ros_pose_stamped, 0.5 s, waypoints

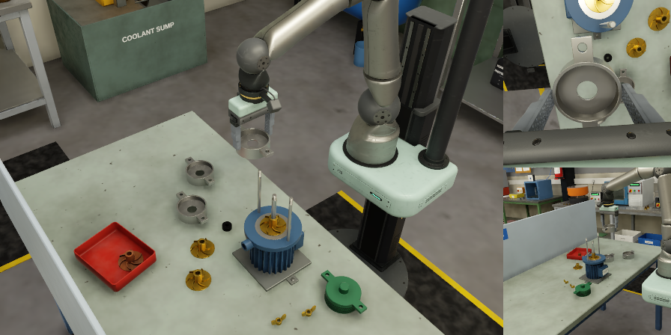R 449 -67 308, 0 0 -100, 100 -7 0, 86. Base. Camera 1121 710 1117, -49 -57 -66, -76 65 1
pose: {position: {x: 0.4494, y: -0.0670, z: 0.3075}, orientation: {x: 0.730, y: 0.683, z: -0.001, w: 0.002}}
gripper: {position: 0.0856}
base: {forward: 0.0000, left: 0.0000, turn_left: 0.000}

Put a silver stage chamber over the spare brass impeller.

pose: {position: {x: 0.4854, y: 0.0372, z: 0.3423}, orientation: {x: 0.730, y: 0.683, z: -0.001, w: 0.002}}
gripper: {position: 0.0753}
base: {forward: 0.0000, left: -0.0001, turn_left: 0.000}
